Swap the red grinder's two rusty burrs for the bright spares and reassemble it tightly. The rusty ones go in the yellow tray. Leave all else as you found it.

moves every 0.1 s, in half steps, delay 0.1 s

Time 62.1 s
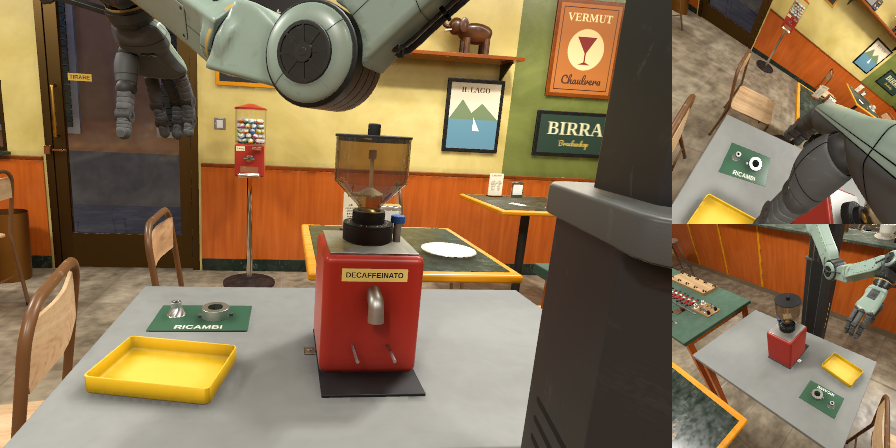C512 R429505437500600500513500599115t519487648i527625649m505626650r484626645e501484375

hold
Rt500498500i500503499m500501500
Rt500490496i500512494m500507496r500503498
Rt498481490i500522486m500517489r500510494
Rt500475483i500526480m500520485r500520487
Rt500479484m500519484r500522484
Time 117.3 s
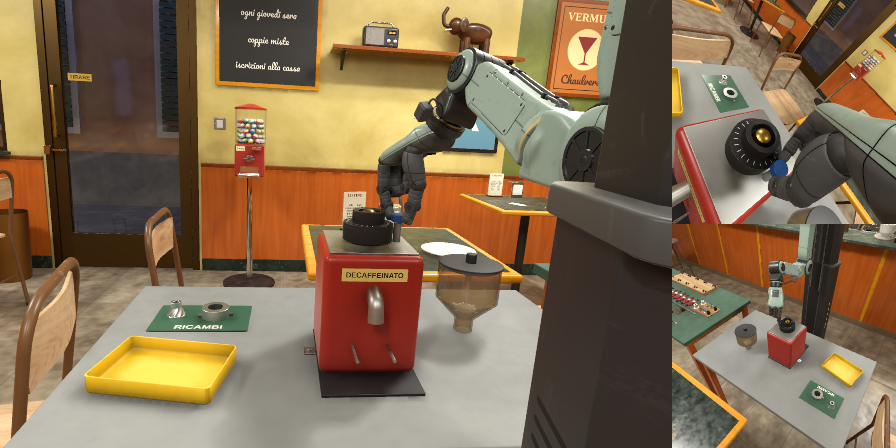C512 R535537451500600499452501588014t520533649i521580650m509553577r487550569e570505347

R499500498502562499500i500502500m500499505r500499505
R500500500502560499500m500500507r500499507
R500500500500560500500m500499508r500498507
R500500500500562500500m499501507r500499506
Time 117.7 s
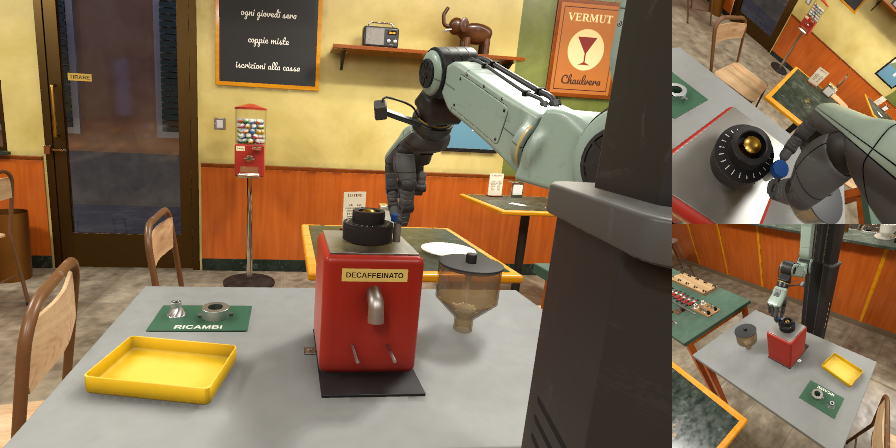C512 R535537451499600500497500600017t520530649i521582650m509552584r487549575e570505344

R498500501499562498500t500502500m499500506r500500504
R498500501499564498500t500505500i500496500r500500503
R499500503500570500500t500505500i500492500
R500500500500564500500t500505500i500495500
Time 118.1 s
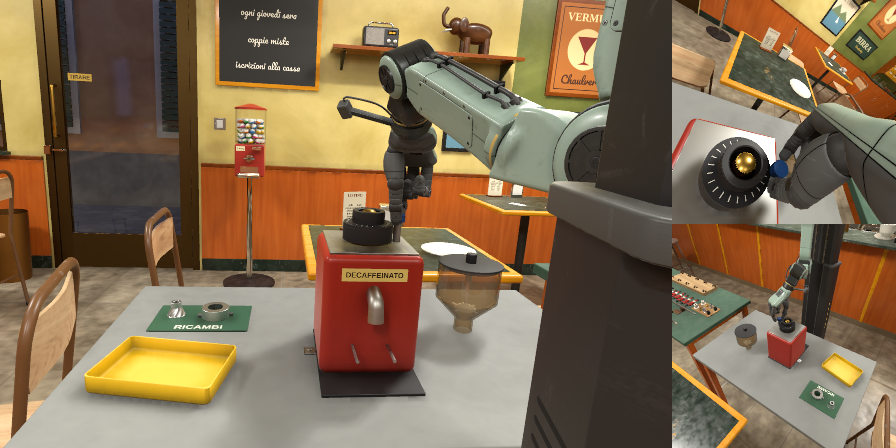C512 R535537451499600500545500589012t520534649i521579650m508552589r487548580e567505351

R500500500499536498500t500504500i500495500
Rt500501499i500498499
Rt501506498i501493498m500501499r500500498
R500500500498490501500t501510497i501489497m500500496r500500496
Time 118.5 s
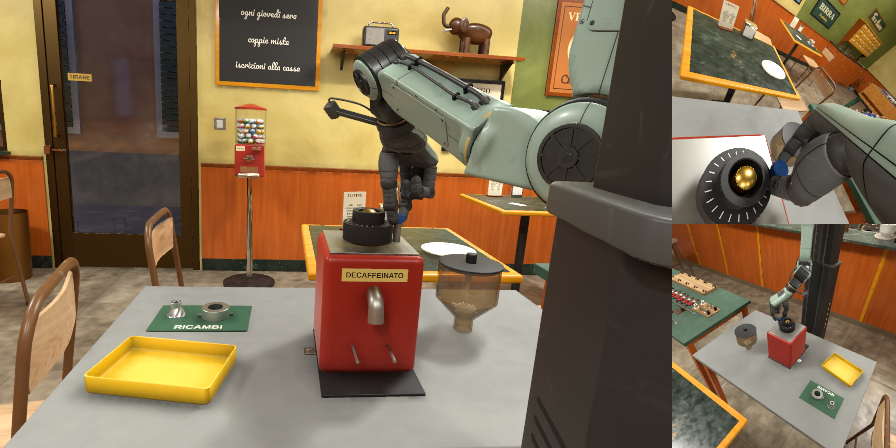C512 R535537451500600500559500581009t519535648i521576650m508552589r487548579e564504354

R500500500498462501500t502512497i502488497
R500500500500436500500t501512497m500500496r500500496
R499500498501430502500i502488497m500500496r500500497
R499500498501434502500m500500496r500500497
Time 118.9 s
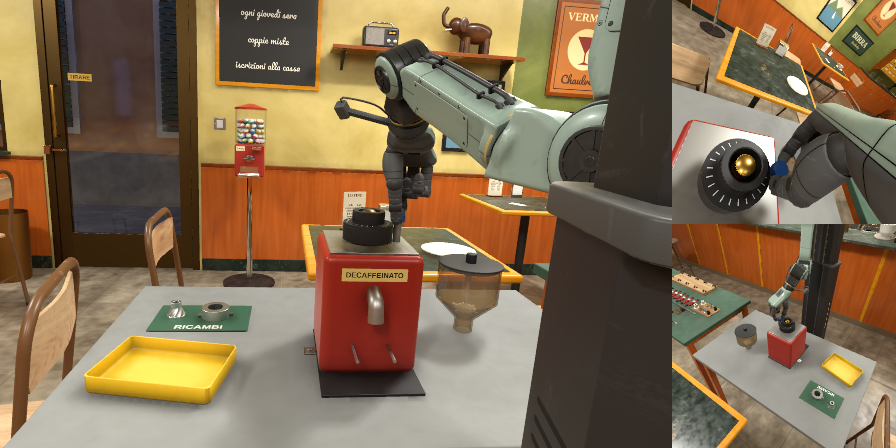C512 R535537451500600499523501597008t520536648i521575650m508553584r487548574e569505347

R500500500501438502500m500500496r500501497
R500500500500440500500
R499500498500440500500m500500496r500501497
R501500497501440502500
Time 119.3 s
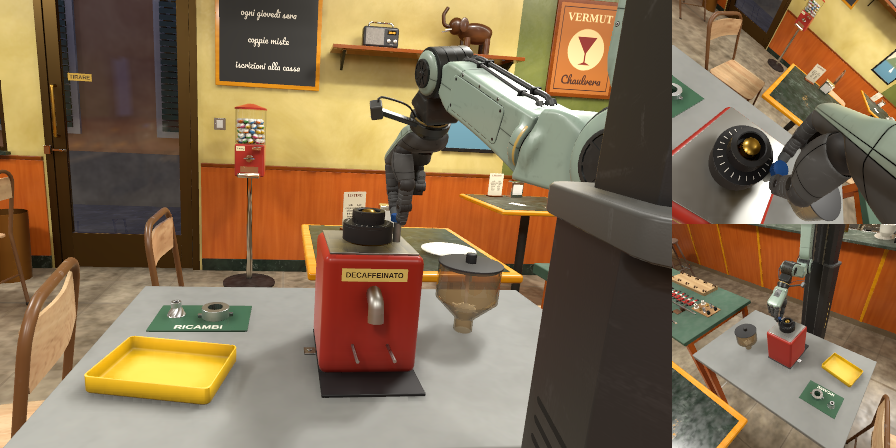C512 R535537451501600500477501597008t519537648i521575650m508553580r487549571e570505345

R502500499501440502500i502488496m500500497r500501497
R500500500500438500500m500501498
R500500500500436500500
R502500499498446501500t501507498i501493498
